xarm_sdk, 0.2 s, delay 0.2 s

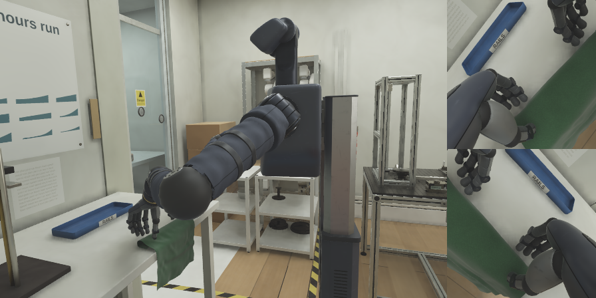R 433 40 36, 0 0 -100, 100 5 0, 35, tips 15 21 125, 21 72 126, 4 72 126, -12 73 122, -27 75 109. L 469 191 36, 0 0 -100, -87 49 0, 36, tips 15 -21 124, 21 -71 126, 4 -72 125, -13 -73 122, -28 -73 109. Base. Camera 1 976 421, 26 -95 -14, -97 -26 -4
right.set_servo_cartesian([432.8, 39.5, 35.5, -179.8, -0.1, 93.1])
right.set_gripper_position(313)
right.move_thumb(15.2, 21.3, 124.6)
right.move_index(20.5, 71.5, 125.6)
right.move_middle(3.8, 71.6, 125.6)
right.move_ring(-12.3, 73.0, 121.8)
right.move_little(-27.5, 74.7, 109.1)
left.set_servo_cartesian([468.8, 191.4, 35.7, -179.8, 0.0, -119.1])
left.set_gripper_position(319)
left.move_thumb(15.0, -20.7, 124.4)
left.move_index(21.4, -71.4, 125.8)
left.move_middle(4.2, -72.1, 125.3)
left.move_ring(-12.8, -72.7, 121.7)
left.move_little(-27.8, -73.2, 108.8)
base.move(0.0, 0.0, 0.0)

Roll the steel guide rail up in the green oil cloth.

right.set_servo_cartesian([432.7, 40.3, 16.4, -179.8, -0.1, 93.1])
right.set_gripper_position(91)
right.move_thumb(15.3, 29.0, 124.7)
right.move_index(20.5, 61.0, 125.8)
right.move_middle(3.8, 61.4, 125.6)
right.move_ring(-12.3, 63.4, 121.9)
right.move_little(-27.5, 66.3, 109.1)
left.set_servo_cartesian([468.7, 191.2, 15.9, -179.7, 0.0, -119.1])
left.set_gripper_position(99)
left.move_thumb(15.1, -28.0, 124.5)
left.move_index(21.4, -60.5, 125.9)
left.move_middle(4.2, -63.7, 125.4)
left.move_ring(-12.8, -64.3, 121.7)
left.move_little(-27.8, -64.2, 108.8)
